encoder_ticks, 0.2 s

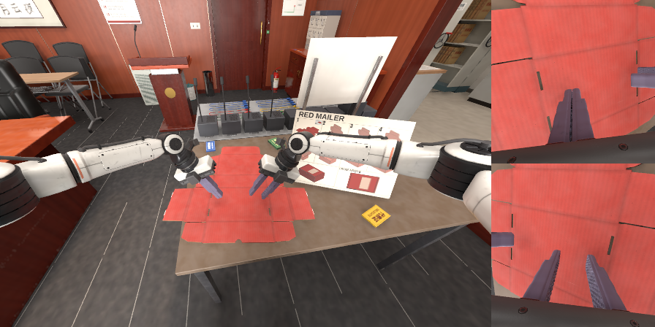R joints 82 33 -100 79 106 -56 42, 534 -80 47, 2 44 -90, -5 -90 -44, 42. L joints 81 28 -98 71 109 -61 32, 543 70 45, -3 -44 -90, -5 -90 44, 0. Torso joints 376. Base. Head -4 42. Camera 153 -6 551, 74 -5 -67, -7 -100 0
2982,2422,911,2948,3253,1411,2527,42,2965,2369,938,2859,3283,1359,2412,0,376,0,0,2048,2002,2529

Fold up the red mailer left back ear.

2972,2405,886,2928,3255,1445,2521,2,2948,2350,929,2828,3285,1377,2396,0,376,0,0,2048,2002,2530
